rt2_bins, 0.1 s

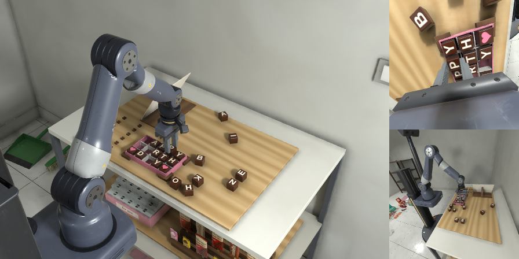R 487 33 64, 1 1 -100, -100 1 -1, 29. Base. Camera -393 -717 1085, 62 46 -63, 59 -81 0

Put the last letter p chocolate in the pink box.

0 128 128 125 128 128 128 191 128 128 128
